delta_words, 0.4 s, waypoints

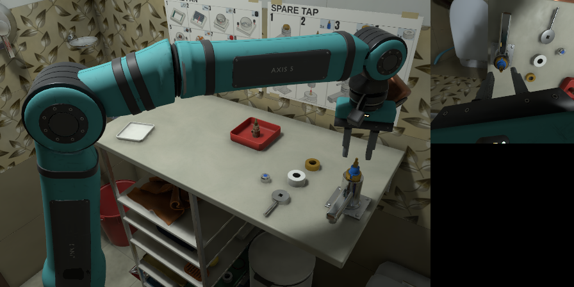R 278 478 635, 0 100 0, -95 0 32, 36. Camera 629, -4 56 83, 100 7 0

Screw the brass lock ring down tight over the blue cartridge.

R left 33 down 10 away 88 ccw 16 open 19
